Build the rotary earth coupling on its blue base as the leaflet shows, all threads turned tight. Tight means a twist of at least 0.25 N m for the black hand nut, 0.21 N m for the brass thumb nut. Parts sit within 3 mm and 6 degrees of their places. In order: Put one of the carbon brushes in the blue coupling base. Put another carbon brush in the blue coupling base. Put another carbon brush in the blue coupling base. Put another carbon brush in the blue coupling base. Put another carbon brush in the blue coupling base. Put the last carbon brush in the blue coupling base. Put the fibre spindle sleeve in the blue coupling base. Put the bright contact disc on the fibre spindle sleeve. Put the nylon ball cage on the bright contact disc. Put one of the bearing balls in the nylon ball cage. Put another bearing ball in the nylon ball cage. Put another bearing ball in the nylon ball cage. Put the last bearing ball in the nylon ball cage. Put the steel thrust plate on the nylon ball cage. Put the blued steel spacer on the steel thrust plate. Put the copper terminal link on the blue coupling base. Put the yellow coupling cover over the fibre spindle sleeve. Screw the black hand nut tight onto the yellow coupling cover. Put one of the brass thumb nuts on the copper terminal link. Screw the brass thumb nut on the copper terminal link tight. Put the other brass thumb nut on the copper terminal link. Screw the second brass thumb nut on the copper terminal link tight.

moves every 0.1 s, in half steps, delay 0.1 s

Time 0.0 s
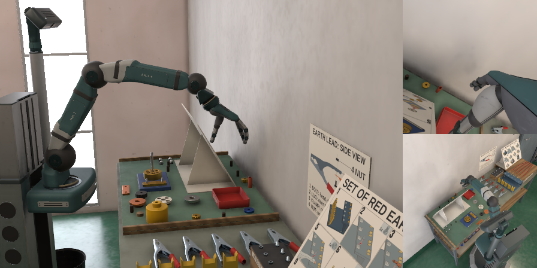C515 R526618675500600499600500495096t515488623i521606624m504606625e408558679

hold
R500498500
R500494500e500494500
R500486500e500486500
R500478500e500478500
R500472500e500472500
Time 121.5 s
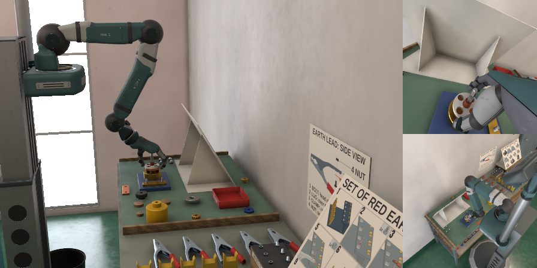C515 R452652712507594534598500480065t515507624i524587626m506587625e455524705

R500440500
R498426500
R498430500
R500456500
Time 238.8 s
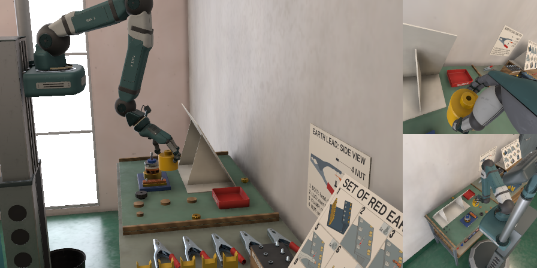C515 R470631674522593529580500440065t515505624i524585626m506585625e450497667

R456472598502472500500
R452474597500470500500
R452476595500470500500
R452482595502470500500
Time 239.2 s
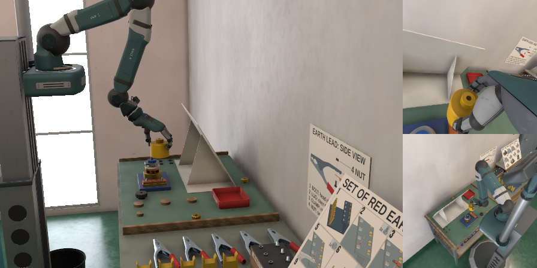C515 R460625693515593532591500458065t515505624i524585626m506585625e451493683

R454490590502470500500
R465504570502476500500
R478518546502484500500
R490516522
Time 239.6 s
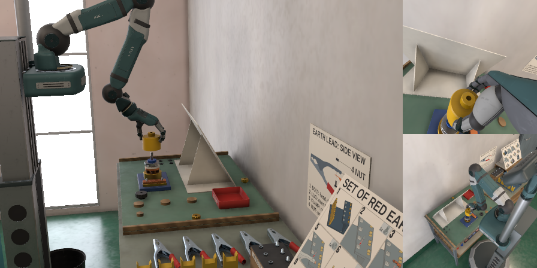C515 R452624709509593535597500475065t515505624i524585626m506585625e449493699

hold
R498500501t502516500i500493499
hold
R500502502
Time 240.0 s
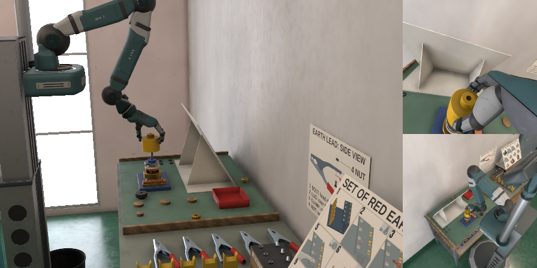C515 R451626711508593536597500477065t515505625i524585625m506584625e450496702

R501512502
R500524500
R500540500
R500550500
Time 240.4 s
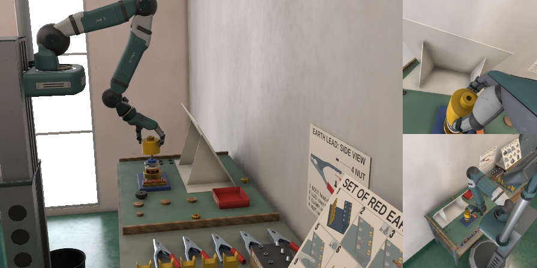C515 R451629711508593536597500477065t516505625i524585625m507584625e451499703

R500548500
R500538500
R500524498
R500514498
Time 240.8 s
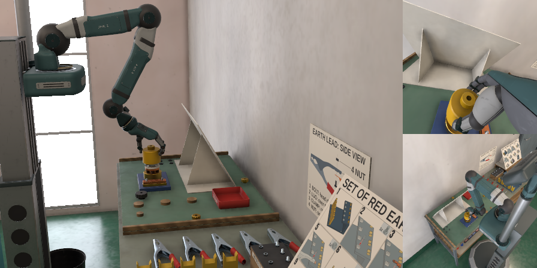C515 R451639711508593536597500478065t516505625i524585625m507584625e454510704

R498510500
R500508500
R500504500
hold
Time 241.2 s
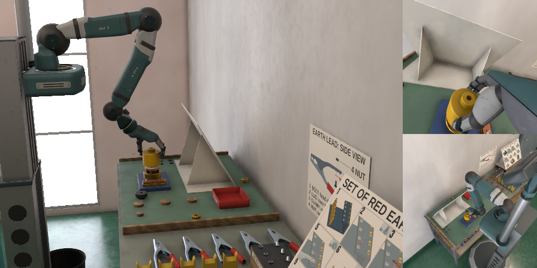C515 R452641711508593536597500477065t516505625i524585625m507585625e454513704

hold
R498516500
R498530500
R498534500
R498528500t500515500i499491500
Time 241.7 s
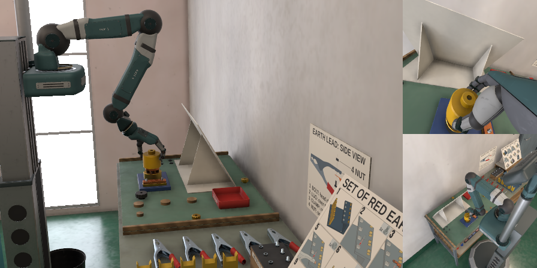C515 R452644711508593536597500477065t516505625i524585625m507585625e455516704

R498518500
hold
hold
hold
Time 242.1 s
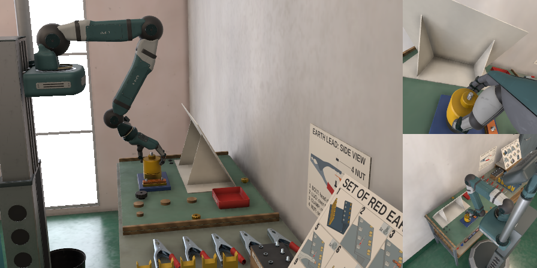C515 R452648711508593536597500477065t515505625i524585625m506585625e455520704

R500500502492490500500t500512500i499493500m500492499
R501500502483480502500t500510500i499494500m500493499
R501500504477472503500t500508500i499495500m500494499
R501498504477470503500t500507500m500495499
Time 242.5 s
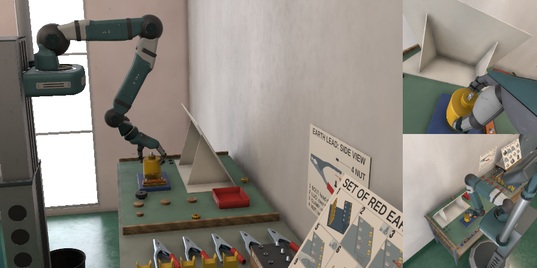C515 R452648711505595531599500484065t515505625i524585625m506585625e455518704

R499498504477470501500
R499500504480470499500t500507500i500496500
R499500504480470499500t500506500
R499500504480470499500
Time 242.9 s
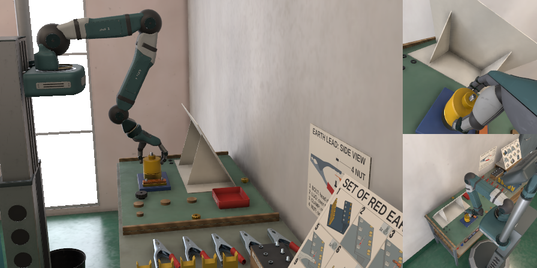C515 R452648711500599516600499505066t515505625i524586625m506585625e454514706

R499498504480470497500
R497498503481468495500t500505500
R497500503481468493500m500495499
R497500503481470493500
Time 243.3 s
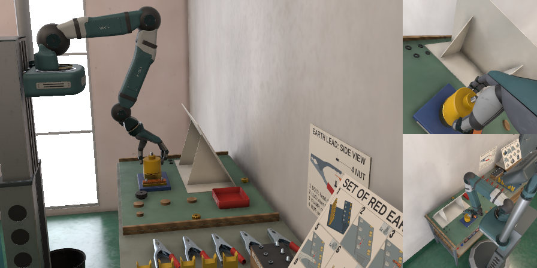C515 R452648712500600500596500527066t515505625i524586625m506585625e453512708

R497500503482470491500
R495500503482470491500m500496500
R495500503482470489500
R495500503482470488500
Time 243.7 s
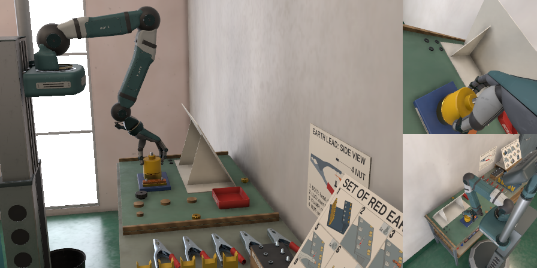C515 R452648712507599487588500548066t515505624i524586625m506585625e452512710

R495500503482470488500
R496502501483470486500
R494502501483472484500
R494502501483472484500
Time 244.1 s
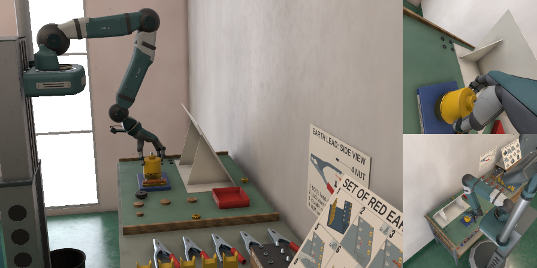C515 R452648712520595477575500566066t515504624i524586625m506586626e452514713

R494502501484472482500
R494502501484474480500
R494502499485474478500
R494502499485476478500
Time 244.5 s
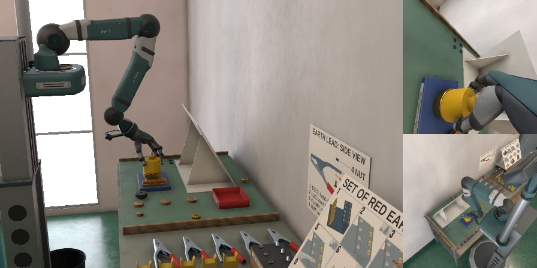C515 R451648712537589472561500580066t515505624i524586625m506586626e452519715

R494504499487480478500
R494504499490484481500
R496502499495490488500
hold
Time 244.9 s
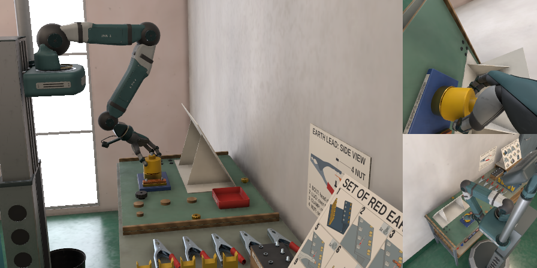C515 R451648712554579471548500588066t515505624i524586625m506586626e451527717

hold
Rt501504500i500497500m500496499
R500500498t500501500i500499500m500499500
Rt500499500i500501500m500501500
Rt500497500i500503500m500503500
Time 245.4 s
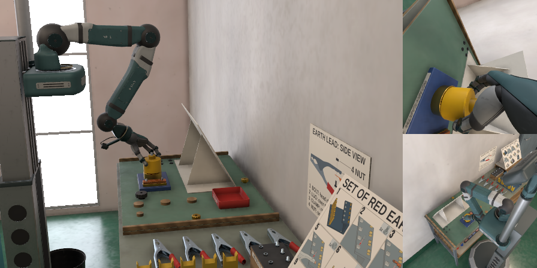C515 R451648712556578471546500589067t515504624i524586625m506586626e451528717

Rt500495500i500505500m500505500
R500494498i500507500m500507500
R500466500t500498500m500505500
R500436498500502500500i500502500
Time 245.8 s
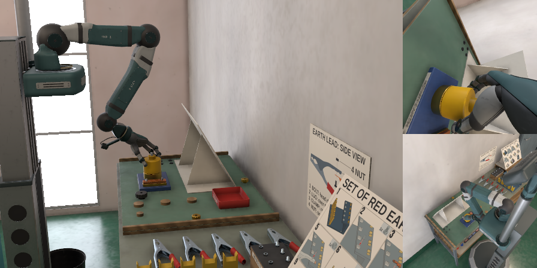C515 R451648712556578471547500588076t515500624i524592625m506592626e451527717

R505428489505510503500
R510442478509518506500t500506500i500493500m500495499
R516472467512526511500t501512500i500488500m500489499
R518498461514532512500i500494500m500489500
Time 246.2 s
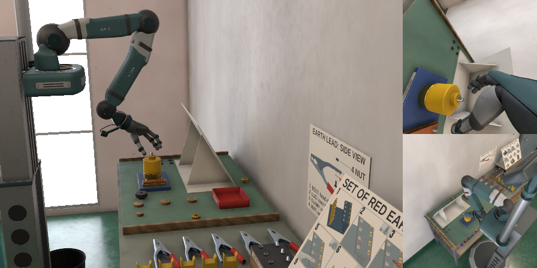C515 R451635710552580470552498585077t515501624i524592625m506593626e451513714

R518512459516534512500t500504500i500498500m500498500
R516516459516534512500t500502500i500497500m500497500
R514518458516534510500t500502500
R510520457516534510500t500502500
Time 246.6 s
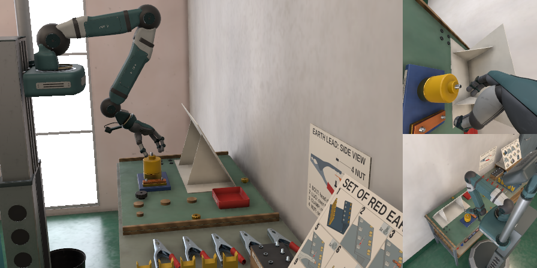C515 R454637702537587469571495570060t515510624i524585625m506585625e454510704

R507522456516534510500t500504500
R501522455516534510500t499500500
R497522454517536508500
R496522456517536508500t500499500
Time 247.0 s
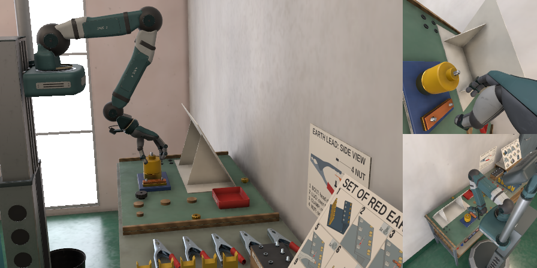C515 R455641693523593472586493550054t515513624i524582625m506582625e456512694

R494524455517534508500
R490526456515534508500
R488524456515534506500
R486524455515536506500
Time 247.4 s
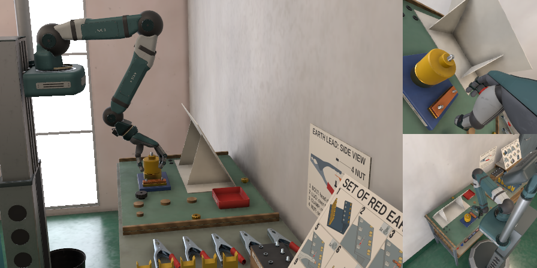C515 R453647684512597480596494526055t515512624i524582625m506582625e457516684

R484524455515536506500
R486524455515536506500
R484526457516536504500
R482524456516536504500
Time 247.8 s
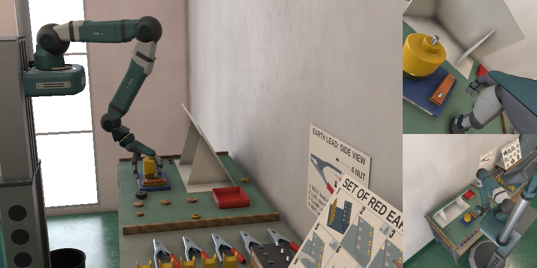C515 R450652676504599489600496499055t515512624i524582625m506582625e457520673

R481524458514534503500
R484520463512530503500
R489512477506518501500
hold
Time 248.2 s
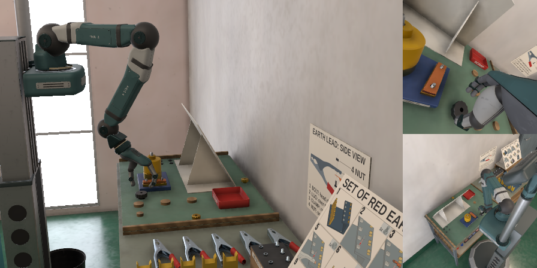C515 R446657668500600499597500475055t515512624i524582625m506582625e455525662

R499500498500502500500
hold
hold
R500516500
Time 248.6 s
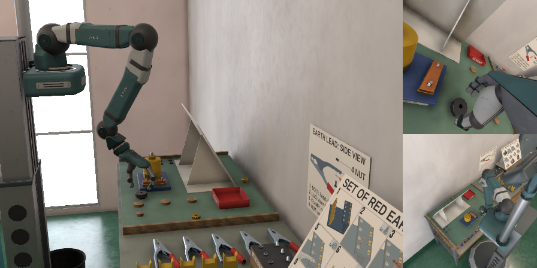C515 R445657667500600500596500471055t515512624i524582625m506582625e454526661

R500534500
R500538500
R500530500
R500518500
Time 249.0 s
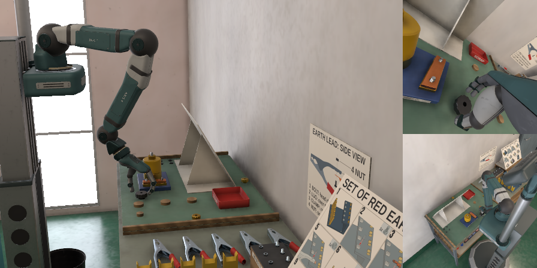C515 R445663667500600500596500471055t515512624i524582625m506582625e454531661

hold
hold
Rt500505500i500495500m500495500
hold
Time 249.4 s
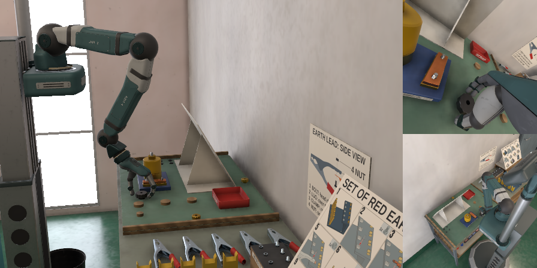C515 R445665667500600500596500472055t515512624i524582625m506582625e454533661

Ri500495500m500495500
Rt500504500i500495500m500495500
Rt500504500i500495500m500495500
Rt500504500i500495500m500495500
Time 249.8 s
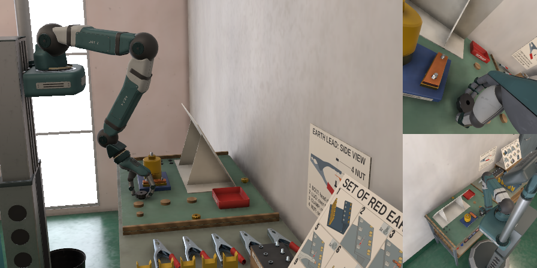C515 R445665667500600500596500472042t515518624i524575625m506575625e454533661

Rt500504500i500495500m500495500
Rt500499500i500495500m500501500
Rt500505499i499498499m500498499
Rt501512498i499497499m500495498
Rt501513498i499497499
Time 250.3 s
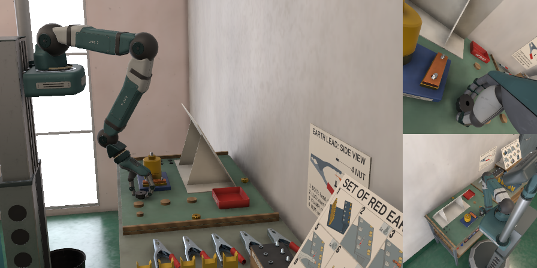C515 R446665667500600500596500472038t515518625i524571625m506573625e454533661

Rt501511498
Rt501511498i499494499m500494499
hold
Rt500511498
Rt500512498
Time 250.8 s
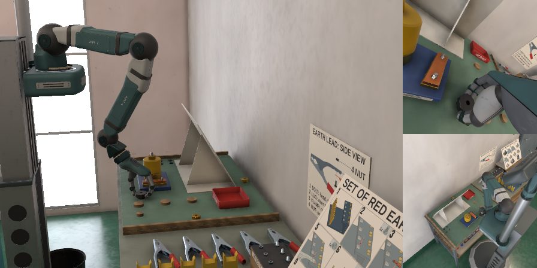C515 R445665667500600500596500472036t515521624i524572625m506572625e454533661

hold
R500496500m500493498
R499478504500498500500t501513497i499493499
R502456511500496500500
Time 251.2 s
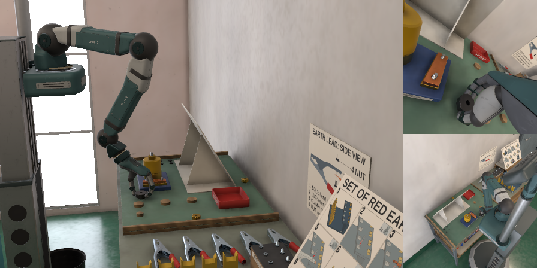C515 R445665667500600500596500472036t515521624i524571625m506572625e454533661

R505440530500488500500t501514497
R506436553500480500500
R509436572500472500500
R511440581500468500500t501515497m500492498
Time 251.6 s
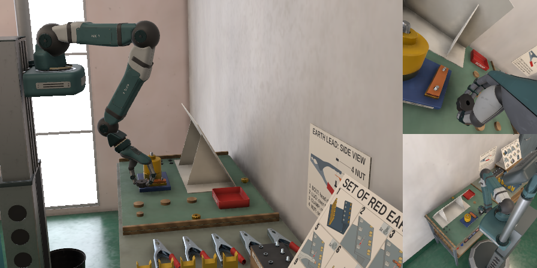C515 R446654673500600500598500479036t515521624i524571625m506572625e456522667

R510442585500468500500
R510442587502468500500
R510442587502470500500
R510444587502470500500
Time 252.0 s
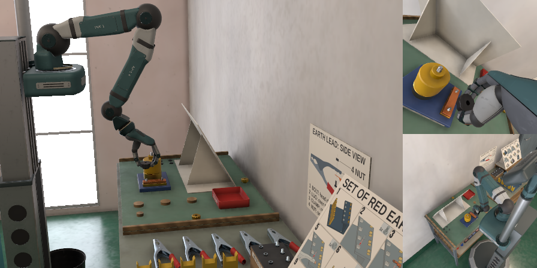C515 R449641690500600499600500502036t515521624i524571625m506572625e456508686

R510448585500472500500
R510458579500474500500
R506484561502482500500
R503508540502488500500
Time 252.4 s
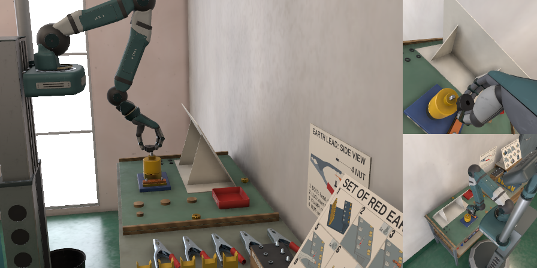C515 R451631706500600499597500523036t515521624i524571625m506572625e449493702

R502514519
hold
R500500502
hold
